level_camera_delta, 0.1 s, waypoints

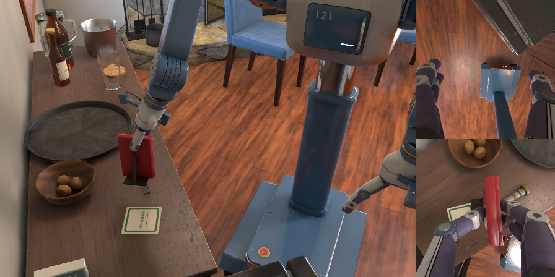R -181 605 785, -41 91 8, 18 -1 98, 9, tips 0 -6 144, 12 20 146, -12 19 146. L 326 526 468, 0 100 0, -90 0 44, 126, tips 0 75 145, 12 -74 147, -12 -74 147. Camera 781, 0 60 80, 100 0 0

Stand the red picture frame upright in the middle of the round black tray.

R475500529501509501491t500513493i500488496m500488496 L500500500500500500500
